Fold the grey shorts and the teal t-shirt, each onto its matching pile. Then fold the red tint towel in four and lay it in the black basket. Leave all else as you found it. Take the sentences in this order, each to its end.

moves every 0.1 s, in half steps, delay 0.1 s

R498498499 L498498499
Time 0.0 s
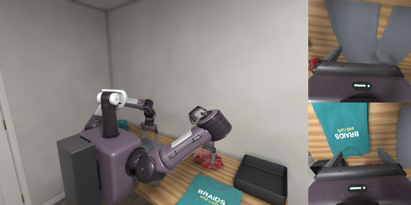C514 R570636457500600500422500563110e553552383 L491641527500600500422500563110e417558520

B500502499
B499507497
L496500500 B497513494
B496520491
B495526488
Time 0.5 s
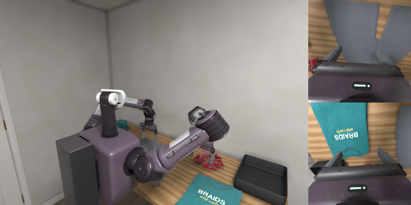C514 R567636457500600500423500564110e551552384 L490641528499600500423500564110e416558521

B494532486
B493538483
B492544480
B492548478
B491552477
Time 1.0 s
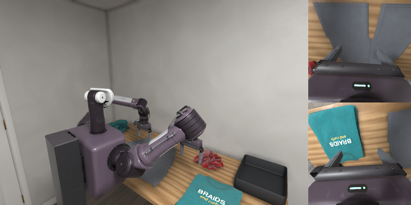C514 R551636459500600500428500569110e532552387 L479641536500600500428500569110e406558532

B490557475
B490561472
B490563471
B489565470
B488567470
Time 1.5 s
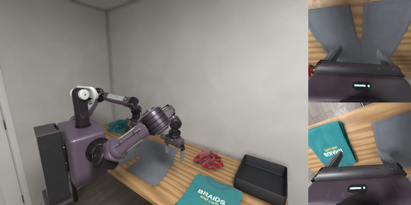C514 R527636464500600500435500576110e501552395 L463641548500600500435500576110e391558552

B488569469
R496498500 B489570469
B489570468
B488568469
B488567470
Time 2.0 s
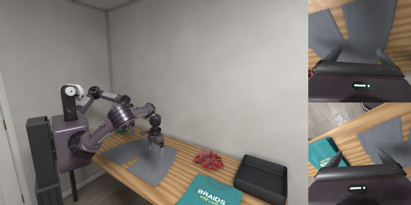C514 R502636473500600500444500583110e466552408 L447641564500600500444500583110e375558578

B489565471
B490563471
B490559473
B490556475
B491552477
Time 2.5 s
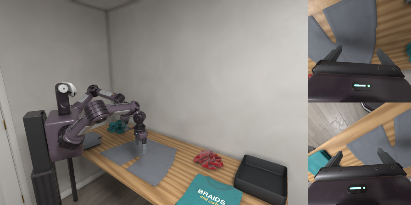C514 R476636486500600500454500589110e434552424 L433641583500600500454500589110e363558603

B492547478
B493542480
B493537483
B494531486
B495524489
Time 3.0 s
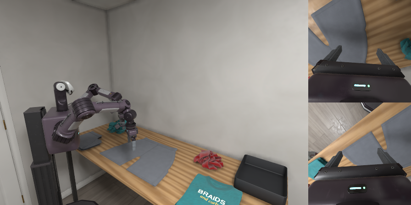C514 R460636496500600500461500592110e413552438 L425642595500600500461500592110e357558622

B497518492
B498512495
B499506497
hold
hold
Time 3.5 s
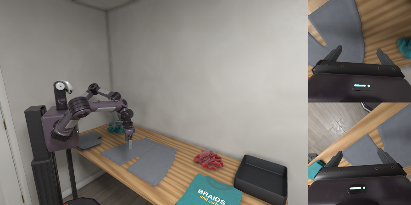C514 R456636499500600500464500593110e406552443 L422642599500600500464500593110e355558628

hold
hold
hold
L502500505500508500500
L510504507501516503494
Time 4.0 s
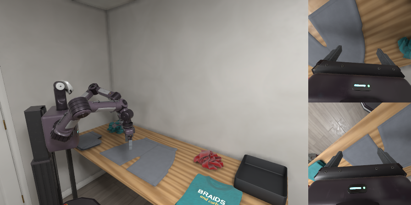C514 R456636498500600500464500593110e406552443 L423641599500600500464500593110e355558628

L517506511502526505500
L522508513502532505491
L523508516502534505500
L523506516502536505496
L523506516502536505500
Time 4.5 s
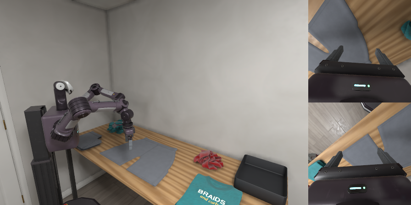C514 R456636498500600500464500593110e406552443 L429644603495600502492497600097e360558623

L523508516502536505496e531498460
L523508516502536505500
L523506516502536505497
L523506516502534505500
L522508518502534505496
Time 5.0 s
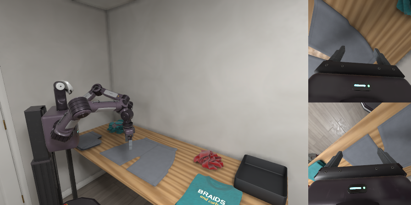C514 R456636498500600500464500593110e405552443 L436646607490599506527497596090e368558614

L522508518502536505500
L523508516502536505496
L523508516502536505500
L522510518502536505497
L522510518502534505500
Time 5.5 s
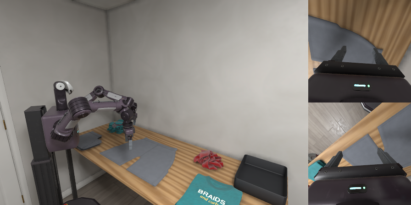C514 R456636498500600500464500593110e405552443 L443648612487599511558498582079e375561604

L522510518502534505496
L524510519504536504500
L524512519505536503497
L522514518506536501500
L522514518507536499497
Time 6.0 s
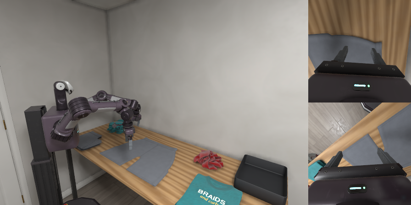C514 R456636498500600500464500593110e405552443 L450651616487598518580500560072e383570597

L522514518507534499500
L524514519509534500497
L524516519509536500500
L523518516507536499496
L522516518508534497500
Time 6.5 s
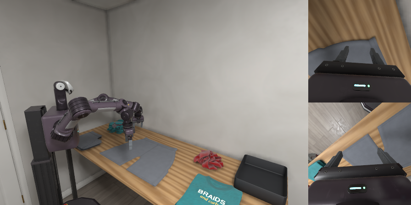C514 R456636498500600500464500593110e405552443 L459656622496596529597497526062e386577595

L522518518508534497497
L524518519507536499500
L525518517507536499497e511536505
L525518517507534499500e506534510
L522520518507534499497e506530510
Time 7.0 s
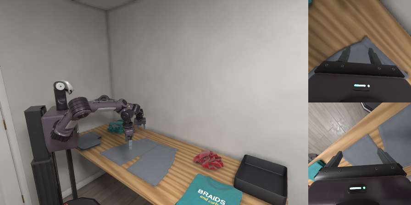C514 R456636498500600500464500593110e405552443 L467661626507593535600496492056e387581597

L523518516507536499500e504528511
L524518514508536497497e504532513
L523518516510534498500e504532511
L523518516509534500497e503532508
L524518514507536499500e504534511
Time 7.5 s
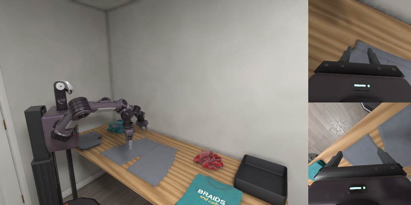C514 R456636498500600500464500593110e405552443 L475667631520590538591498459047e387587602

L521518515507534499500e501530512
L517514511505528498500e501524507
L512508508503520499500e501522503
L503502504503510499500e504518497
L497500501500502500497
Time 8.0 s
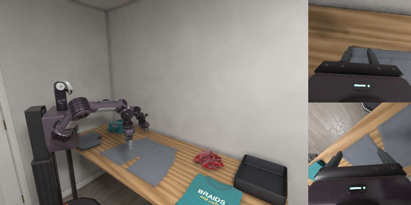C514 R456636498500600500464500593110e405553443 L481671634529588536577500437047e387593606

L496498500500500500497
L494498499500500500497
L494498499
hold
hold
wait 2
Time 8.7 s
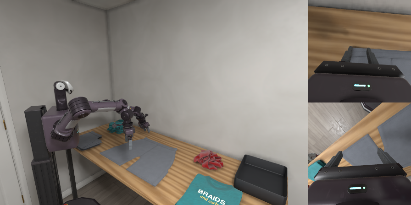C514 R456636498500600500464500593110e405552443 L481671634529588536577501436044e387593606

L491498500
L489498499
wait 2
L495498502
hold
R499496497
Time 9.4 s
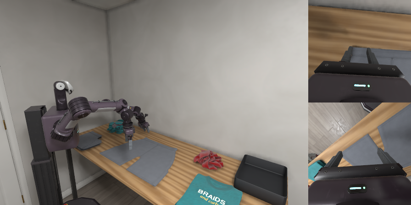C514 R456636498500600500464500593110e405552443 L480671634529589536577501436044e387593607

R500494491501500498500
R503492486504500497500
R505490480504500496500
R509488473505500494500e487502482
R509488469507498495500e482502478
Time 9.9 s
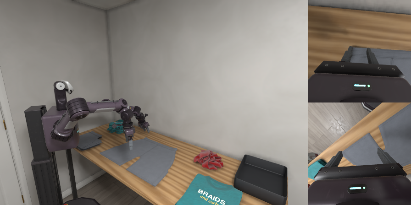C514 R457634495502600502464498593110e404553439 L480671634529588536577500436044e386592607

R508488466507498495500e482506473
R509488464510498494500e480510468
R508488462511498492500e476514463
R506490461513496491500e472518462
R505494462513494491500e473524460
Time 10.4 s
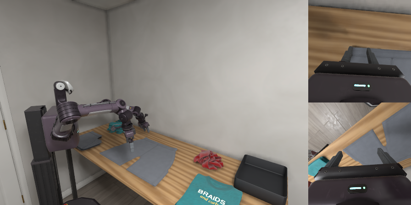C514 R461632485507599511462492592110e397556429 L480671634529588536577500436044e386593607

R504496464515492492500e474528458
R502500470516492490500e474534458
R501506476519490489500e475544456
R498510486520486487500e479552458
R497514496520484487500e483556462
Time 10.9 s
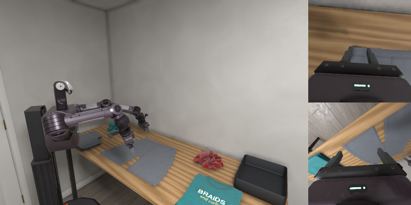C514 R463631476514596526455483587110e388566415 L480671634529588536577500436044e387593607

R496518509521480488500e489562468
R493522523524476487500e496572473
R489528539524472487500e505578480
R486530555527466487500e513586487
R481530573527462487500e526590497
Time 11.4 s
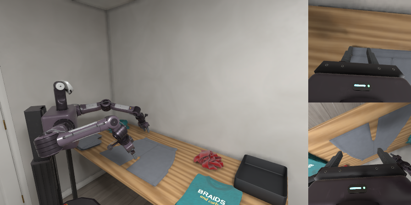C514 R462638480516584552434470569110e385586406 L480671634529588536577501436044e387593607

R474526592526456484500e536592509
R468520609525452481500e547590521
R460508625523448476500e556584535
R452496637523444471500e565578548
R443490641521442470500e574564562
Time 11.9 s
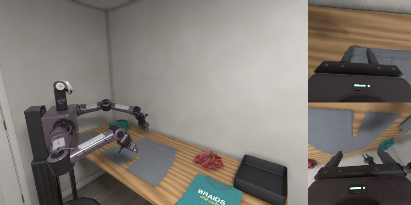C514 R456644504502568573410470530110e395609410 L480671634529588536577501436044e386593607

R433480643521438468500e578544572
R421476640518436464500e579524580
R410474631515436461500e574510584
R400476620514436458500e571500591
R395480606513436457500e566482596
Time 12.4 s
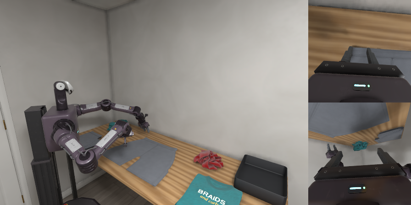C514 R435640546472556578407504463110e416619430 L480671634529589536577501436044e386593607

R392488591510436458500e559468597
R393496576506436456500e550454597
R396506560504438455500e543444598
R404514544503440454500e532438592
R414524529500442455500e520434586
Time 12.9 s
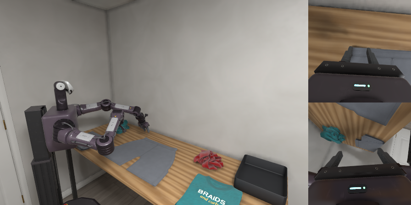C514 R406638570454567558455539420110e430609457 L480671634529589536577500436044e386592607

R427532517496444458500e509428585
R441536506494446459500e502432581
R454540497493450461500e493432572
R467542490492454462500e485434566
R479540483489458463500e481438560
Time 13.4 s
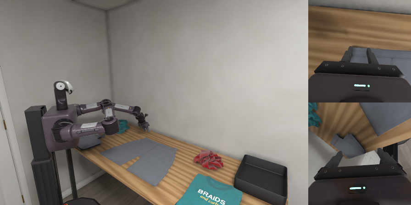C514 R387647574461586531521542411110e432589479 L480671634529589536577500436044e386593607

R490538479488462465500e477442555
R499536479488466470500e476448548
R508532479489470472500e475456541
R513526479490472475500e474460534
R514522480488476479500e476466530
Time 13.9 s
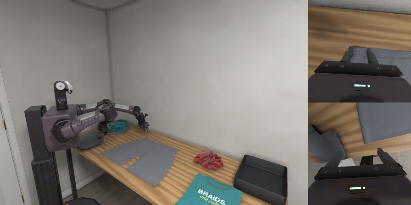C514 R386658569482598511561520423110e425574494 L480671634529589536577500436044e386592607

R514516480489482481500e478472527 L496496498
R514512485492486485500e481476520
R511508487495488488500
R507506490496492491500
R505502494498496495500
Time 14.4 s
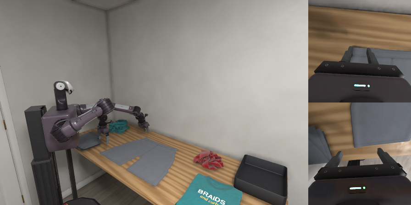C514 R390663565497600502575503434110e419566500 L480671634529589536577500436044e387593607

R502500496
hold
hold
hold
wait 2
R496498496
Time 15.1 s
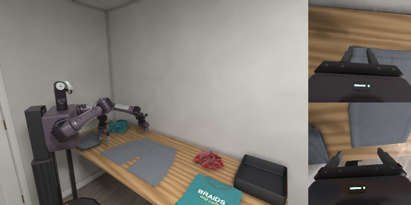C514 R391663564500600500577500436110e419566501 L480671634529589536577500436044e387593607

hold
hold
hold
R496510498500500500488 L495506497
R495524497500500500465 L494514495
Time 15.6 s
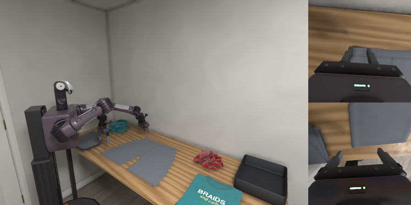C514 R391663564500600500577500436110e419566501 L480671634529588536577500436044e387593607

R491538496 L495522493501500498500
R489548495500500500460 L493528492
R491552496500500500460 L493532492
R493550496500500500460 L495530493
R495544497500498500460e500520518 L496528496
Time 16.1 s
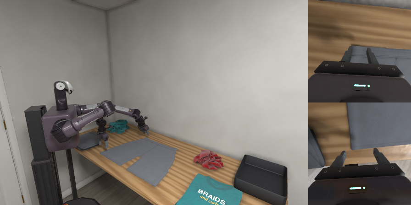C514 R389676563500600500577500436079e420572505 L479679633530588536577500436044e386596608

R497542496500500500473 L495528497
R499538497 L495524497
R498534499 L496522498
R498526499 L496518498
R499520497 L496512498
